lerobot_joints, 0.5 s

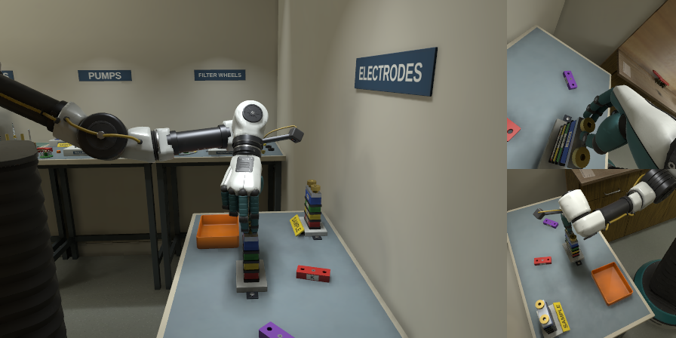R joints 51 24 41 -21 -107 107, 479 -555 140, 0 0 -100, -66 -75 0, 21, tips 15 25 124, 24 61 126, 7 62 126, -10 40 66, -22 39 59. Torso joints 441. Base. Camera 110 -1108 432, 54 80 -26, 83 -56 0
{"j1.pos": 51.4, "j2.pos": 23.9, "j3.pos": 41.0, "j4.pos": -20.5, "j5.pos": -107.5, "j6.pos": 106.6, "grip.pos": 22, "thumb_x.pos": 14.7, "thumb_y.pos": 25.4, "thumb_z.pos": 124.4, "index_x.pos": 24.2, "index_y.pos": 61.0, "index_z.pos": 126.1, "middle_x.pos": 6.6, "middle_y.pos": 62.0, "middle_z.pos": 126.0, "ring_x.pos": -9.6, "ring_y.pos": 40.0, "ring_z.pos": 65.6, "little_x.pos": -21.5, "little_y.pos": 39.2, "little_z.pos": 59.4, "t1.pos": 440.7, "forward.pos": 0.0, "left.pos": 0.0, "turn_left.pos": 0.0}

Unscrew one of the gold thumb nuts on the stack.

{"j1.pos": 34.2, "j2.pos": 28.0, "j3.pos": 69.4, "j4.pos": -13.5, "j5.pos": -100.2, "j6.pos": 78.6, "grip.pos": 4, "thumb_x.pos": 15.9, "thumb_y.pos": 38.6, "thumb_z.pos": 121.1, "index_x.pos": 22.8, "index_y.pos": 56.6, "index_z.pos": 123.5, "middle_x.pos": 6.4, "middle_y.pos": 58.3, "middle_z.pos": 123.4, "ring_x.pos": -9.6, "ring_y.pos": 40.5, "ring_z.pos": 60.9, "little_x.pos": -20.4, "little_y.pos": 40.3, "little_z.pos": 54.7, "t1.pos": 440.7, "forward.pos": 0.0, "left.pos": 0.0, "turn_left.pos": 0.0}
